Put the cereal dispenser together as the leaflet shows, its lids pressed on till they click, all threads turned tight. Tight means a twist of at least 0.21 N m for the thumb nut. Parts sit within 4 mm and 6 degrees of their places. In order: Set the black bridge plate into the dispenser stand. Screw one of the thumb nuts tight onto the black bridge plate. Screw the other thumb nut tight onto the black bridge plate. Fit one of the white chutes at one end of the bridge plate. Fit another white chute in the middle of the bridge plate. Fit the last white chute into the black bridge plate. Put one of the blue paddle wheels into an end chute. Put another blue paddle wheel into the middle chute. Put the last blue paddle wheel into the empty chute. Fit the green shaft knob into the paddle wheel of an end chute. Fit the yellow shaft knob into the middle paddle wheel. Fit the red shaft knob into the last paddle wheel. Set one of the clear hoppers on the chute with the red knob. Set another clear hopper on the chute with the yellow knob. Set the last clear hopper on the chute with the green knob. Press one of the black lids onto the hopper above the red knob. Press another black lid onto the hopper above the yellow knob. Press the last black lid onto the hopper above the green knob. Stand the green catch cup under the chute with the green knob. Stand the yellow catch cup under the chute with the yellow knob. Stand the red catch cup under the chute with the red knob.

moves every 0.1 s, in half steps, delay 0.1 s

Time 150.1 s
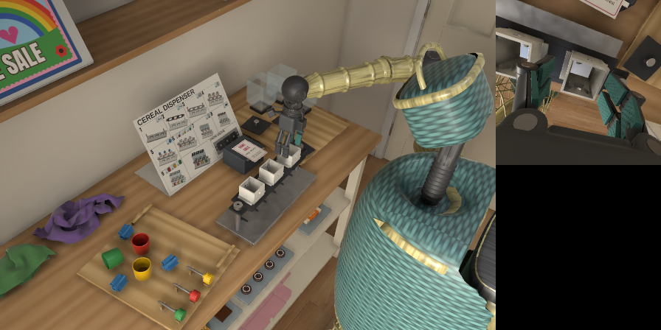C543 R547759560500600500554501584074e663701597

R428476427500470500500
R426484423500468500500
R427490424500468500464
R426496421500468500500e388490498
R425500420499468502500
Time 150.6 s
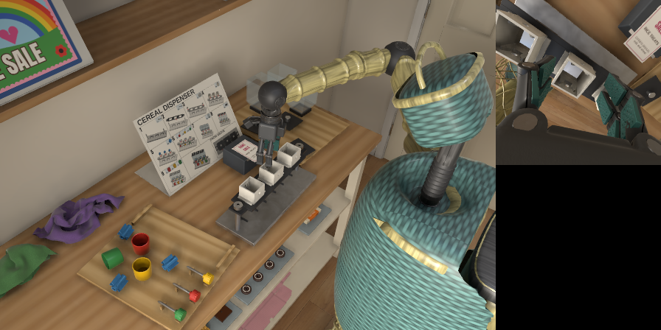C543 R528754540500600500528500596066e636694599

R425502420499468502500
R426506421499468502500
R426510421497466501500e390502475
R426514423497468501500e394510472
R427516424499468502500e393508465
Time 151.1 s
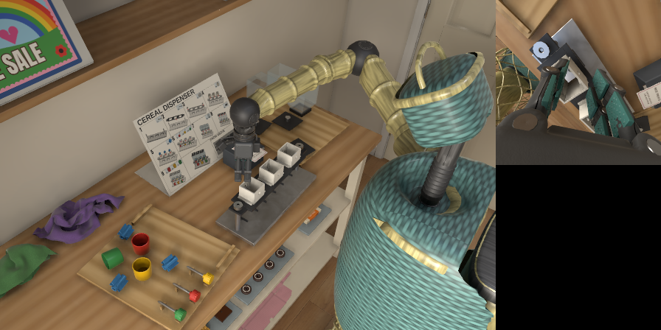C543 R507756519500600499497501600038e605692595

R427518424499468502500e396506462
R428522422499468502500e401512460
R427526424499468502500e400516453
R428528427499468502500e408514452
R430530427499468502500e413518450
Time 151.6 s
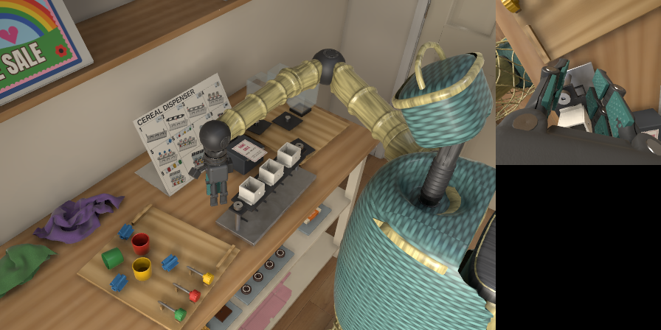C543 R488762499501600499468501595038e576695585

R431534426499468502500e415524447
R430536427499468502500e415524440
R431540430501468503500e419524438
R433544431501468503500e427526439
R433546431499468502500e430528436
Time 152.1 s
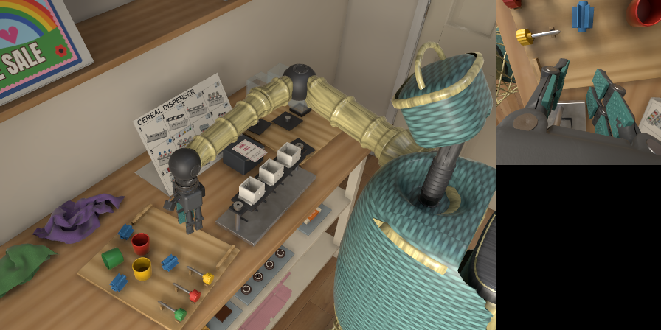C543 R469771479501600499441501581038e552701569

R436546434499468502500e435534436
R448540447499474502500
R462530462499482502500
R482518483499490502500
R494506495
